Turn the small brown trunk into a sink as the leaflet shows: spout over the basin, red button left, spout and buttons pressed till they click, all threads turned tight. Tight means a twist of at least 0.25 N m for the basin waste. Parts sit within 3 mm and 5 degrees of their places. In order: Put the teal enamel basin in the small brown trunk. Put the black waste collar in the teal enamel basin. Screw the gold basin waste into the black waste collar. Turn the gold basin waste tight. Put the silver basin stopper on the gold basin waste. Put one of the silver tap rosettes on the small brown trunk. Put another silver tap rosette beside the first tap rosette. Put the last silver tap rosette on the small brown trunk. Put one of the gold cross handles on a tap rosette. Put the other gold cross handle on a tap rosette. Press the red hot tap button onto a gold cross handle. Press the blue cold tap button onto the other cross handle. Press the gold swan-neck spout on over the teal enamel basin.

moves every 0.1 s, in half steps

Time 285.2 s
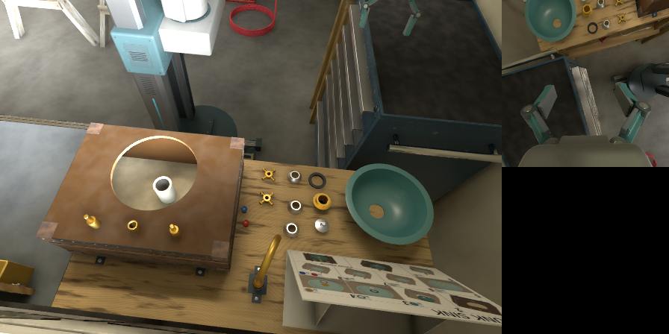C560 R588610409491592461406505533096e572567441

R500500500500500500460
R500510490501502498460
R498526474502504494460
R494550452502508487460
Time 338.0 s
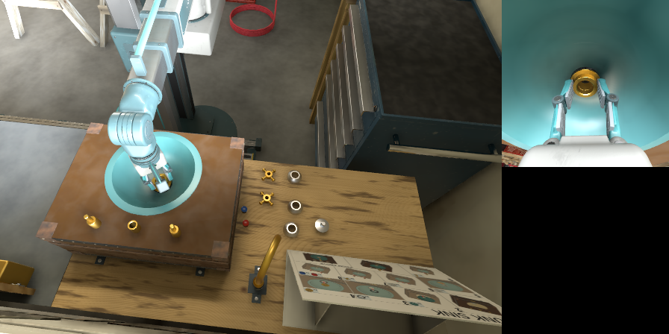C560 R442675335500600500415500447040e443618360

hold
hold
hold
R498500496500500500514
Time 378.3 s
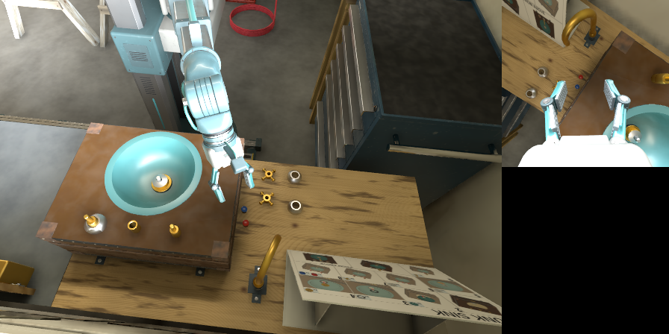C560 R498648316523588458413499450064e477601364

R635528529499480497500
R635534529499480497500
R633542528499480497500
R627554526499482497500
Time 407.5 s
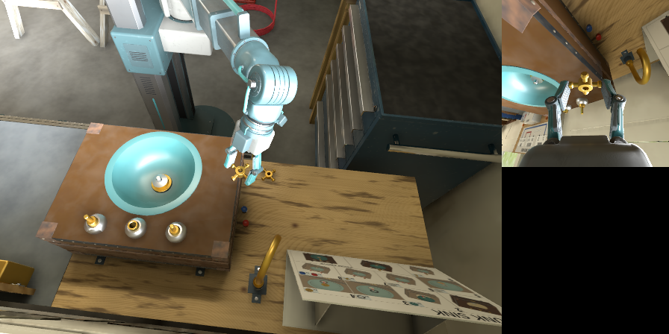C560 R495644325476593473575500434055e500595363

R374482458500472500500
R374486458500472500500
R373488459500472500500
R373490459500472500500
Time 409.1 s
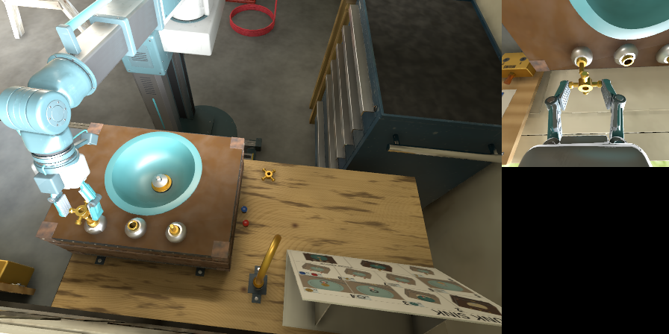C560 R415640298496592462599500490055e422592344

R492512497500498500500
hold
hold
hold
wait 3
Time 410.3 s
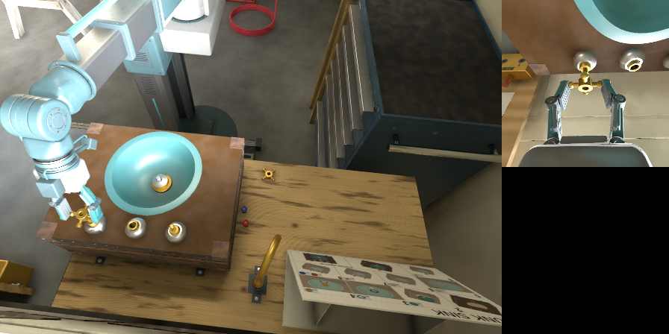C560 R414644298497592462600500491055e421595344

R500524500
R500528500
R500526500
R500522500
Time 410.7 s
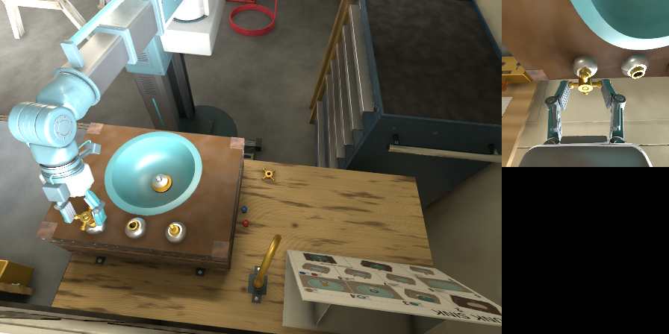C560 R414649298497592462600500491055e421599344

R500516500
R500512500
hold
hold
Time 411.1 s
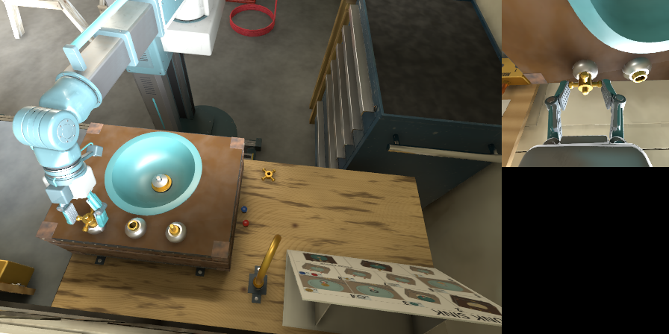C560 R414651298497592462600500491055e421601344

hold
R500500500500502500511
hold
hold
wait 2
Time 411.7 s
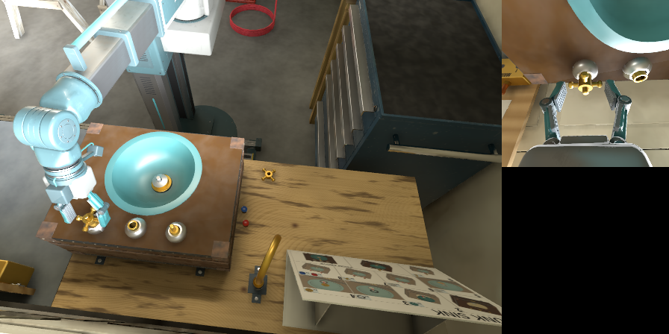C560 R414651298496592462599500490066e421601344

hold
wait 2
R505484503500498500500
R514468507500496500500
R537458520502492501500
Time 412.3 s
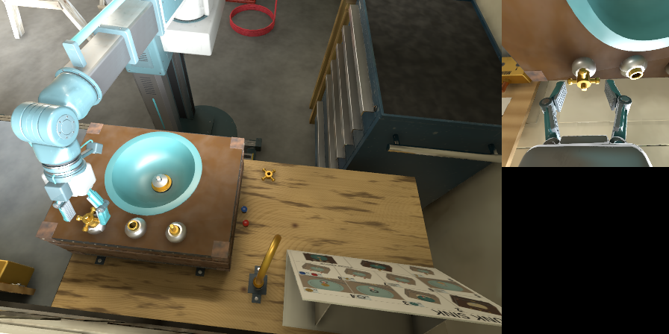C560 R415648299497592462600500491066e421599345

R564462534503488502500
R591470545506482502500
R608476554506478502500
R618480558506476502500
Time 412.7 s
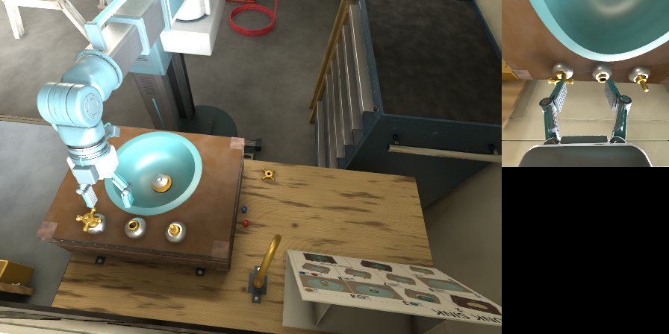C560 R431642307499593464600501502066e432594350

R620484562506474502500
R620486562506474502500
R620488562506474502500
R619490559504476501500
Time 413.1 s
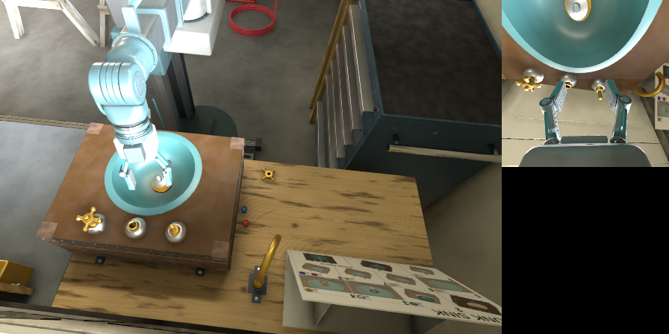C560 R451640318503595467599503517066e447592359

R621490560506476499500
R621492560506474499500
R621492560506474499500
R621496560504474501500
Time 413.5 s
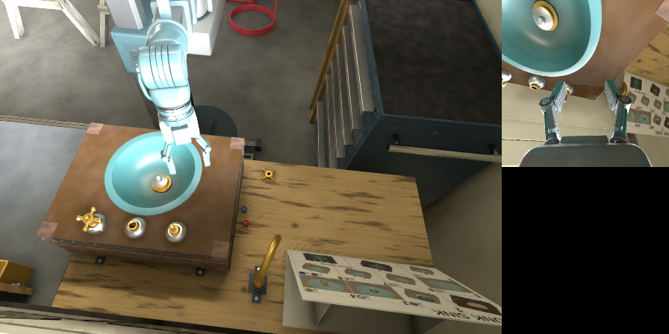C560 R472638328507595471595502531066e463590368

R621500560503474499500
R620508562503474499500
R618516561504474498500
R616530560504476498500
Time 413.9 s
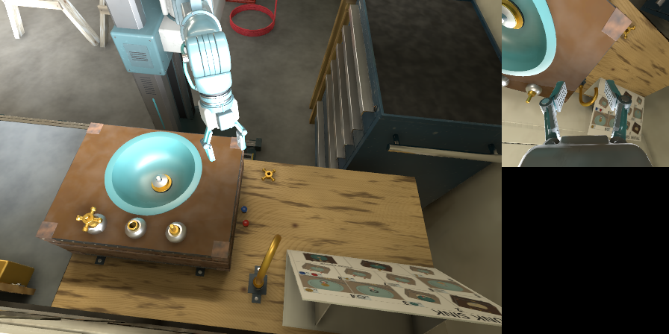C560 R492640339511596474589502545066e478591376

R613544558504476498500
R607562553503478499500
R597578549501480498500
R583594542501482498500
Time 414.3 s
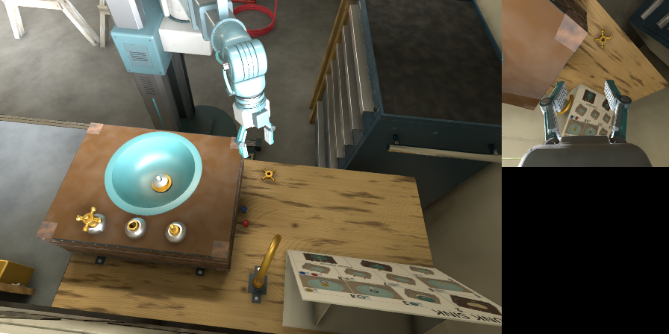C560 R510651348515596477583501556066e491599383

R569606537501484498500
R553616529501488498500
R540622523501490498500
R529624515
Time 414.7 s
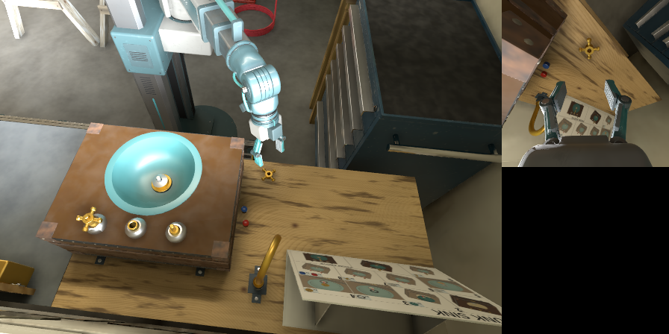C560 R519671353517596479578500562066e499615387

R518620510
R510596507
R505570503
R503540502500498500500
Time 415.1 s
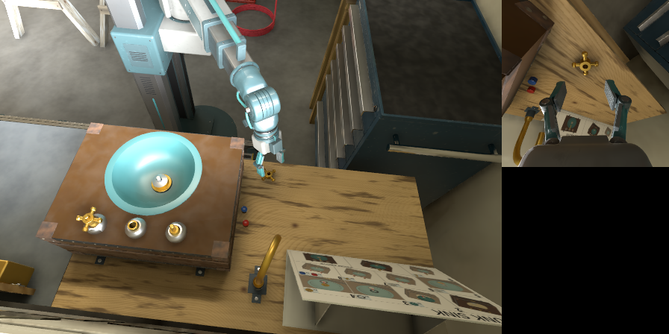C560 R521687354517596479578500563066e500629388

R502520501
hold
hold
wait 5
R499518497
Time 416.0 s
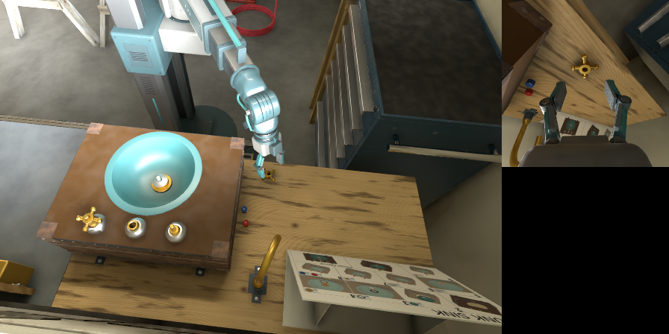C560 R521688354517596479577500563066e501631388

R499536497
R501552498
R500556500
R500546500
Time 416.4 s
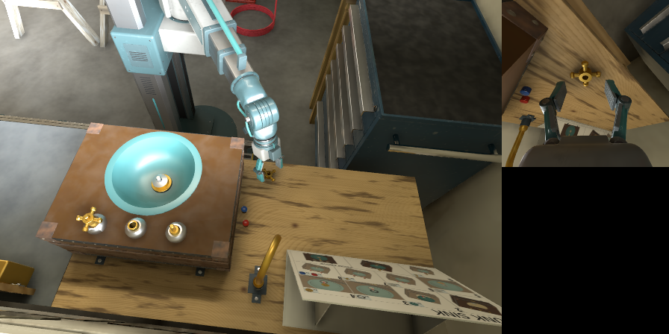C560 R521696354517596479577500563066e501637388

R500534500
R500520500
R500512500
hold
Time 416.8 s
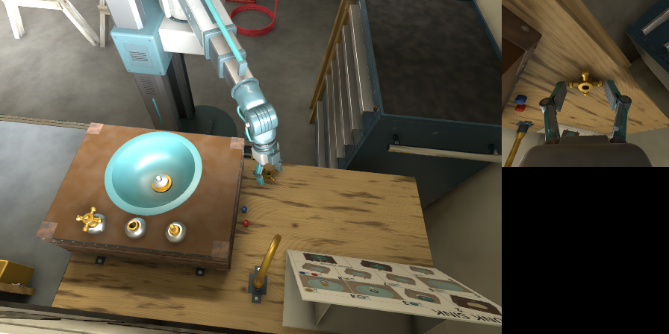C560 R521700354517596479577500563066e501641388

hold
R500500500500502500460
R500500500500502500460
R500500500500500500460
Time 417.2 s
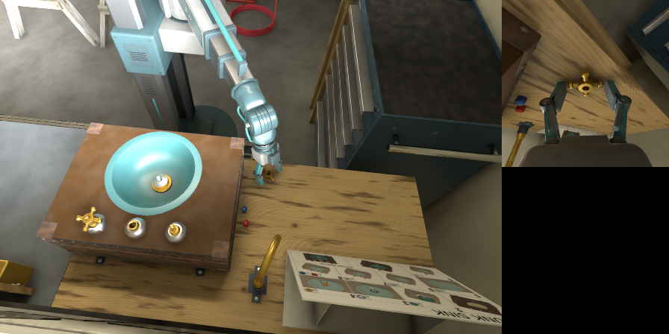C560 R521701353517596479578500563064e501642388

R500500500500500500460
R500500500500500500460
R500500500500500500490
R500500500500500500490
R500500500500500500490
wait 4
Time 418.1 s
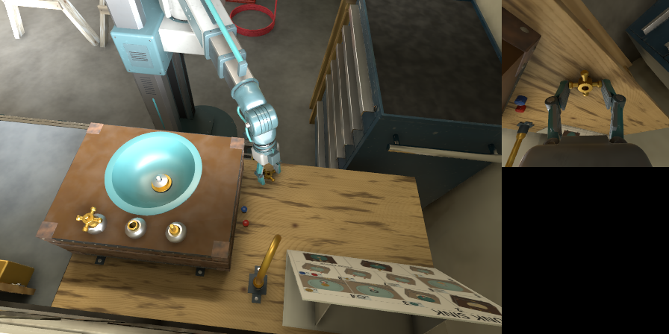C560 R521701353517596479578500563055e501641388

R504474501
R509446497
R517408492500502500500
R520386485500504500500
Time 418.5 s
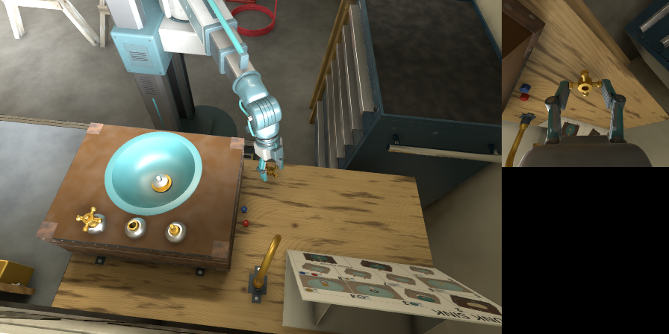C560 R523691353517596479578500562055e502635387

R519372476500506500500
R510368468502510501500
R492370458502514501500
R470378448502518501500
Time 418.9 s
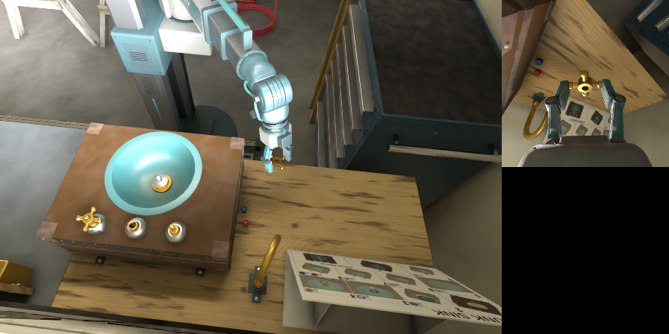C560 R524668347515596479582500557055e505617383

R449390436502522501500
R433402428502526501500
R421418417502530501500
R412434413500532500500
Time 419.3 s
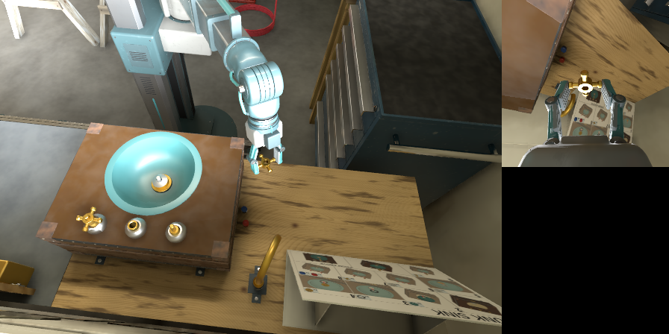C560 R513652335512597478590499544055e499602372

R402452416500532500500
R392462424500530500500
R384472433499528502500
R380476435499526502500
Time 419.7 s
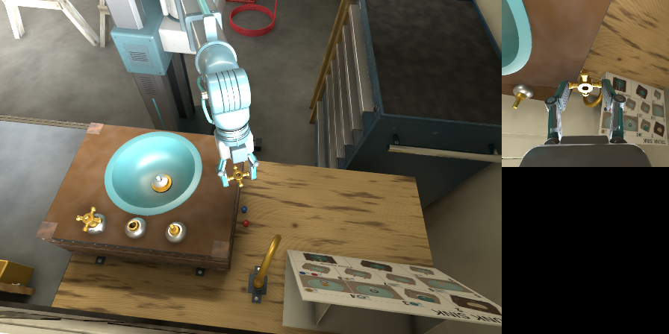C560 R494646322508597476596499528055e486595360

R384478428499528502500
R392476417499532502500
R399476407499536502500
R402476402499536502500
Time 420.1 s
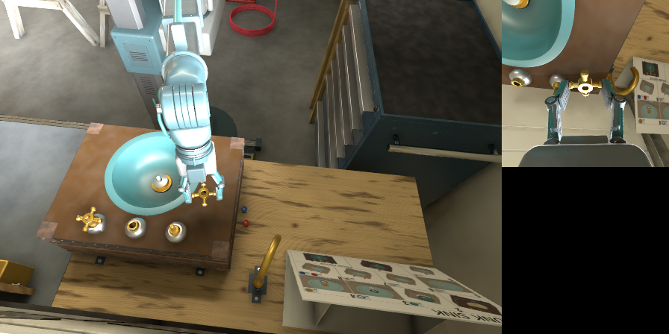C560 R476642308503597475600500509055e473592348

R407482405497534501500
R415490415497532501500
R440504440497524501500
R464514464
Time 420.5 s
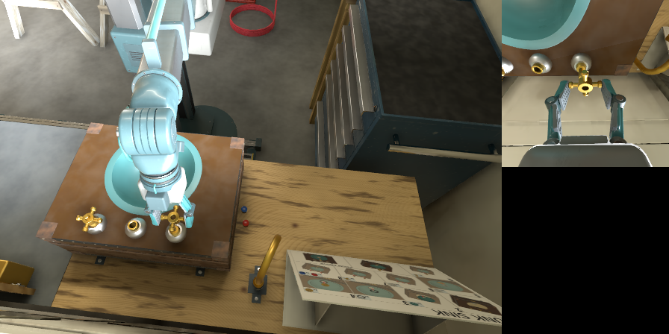C560 R463641294498596474600500492055e463590334

R482516483499506502500
hold
R497504498500502500500
hold
hold
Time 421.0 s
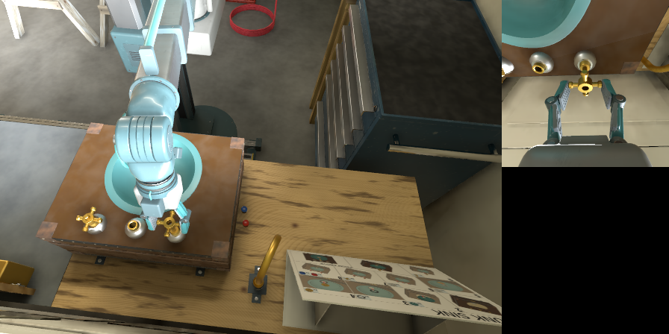C560 R461642293497596474599500490055e461592332

hold
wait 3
R500510500
R500518500
R500528500
